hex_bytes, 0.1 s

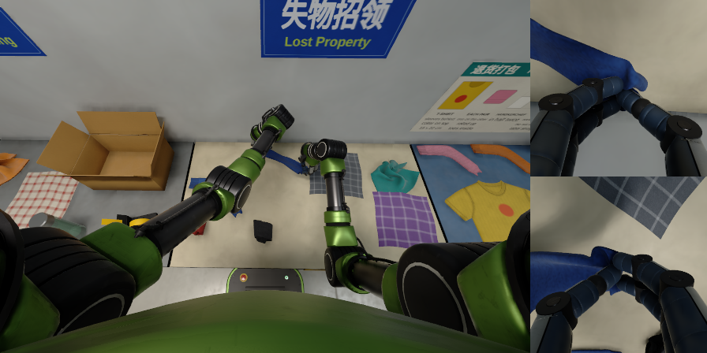R 173 788 449, 0 100 0, 55 0 -83, 0, tips 0 -6 146, 12 4 148, -12 5 147. L -15 787 562, 0 99 13, -100 0 2, 0, tips 0 7 146, 12 -4 146, -12 -4 148. Base. Head 0 62. Camera 1712, 0 89 47, 100 0 0

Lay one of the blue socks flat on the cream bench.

800800800800800800FFF8008008008008008008008008007FC7F9800800800800FFF8008008008008008008008008007B19677FD800800
